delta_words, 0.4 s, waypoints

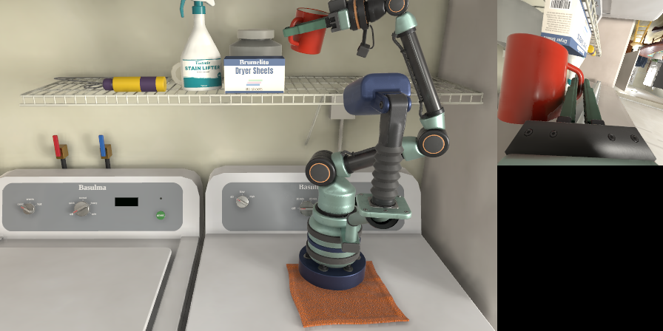R 94 38 991, -91 23 33, -31 14 -94, 10. Camera 649, 0 35 94, 100 1 0

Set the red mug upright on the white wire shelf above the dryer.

R right 26 down 14 away 24 tipnear 5 cw 16 tipright 4 close 10
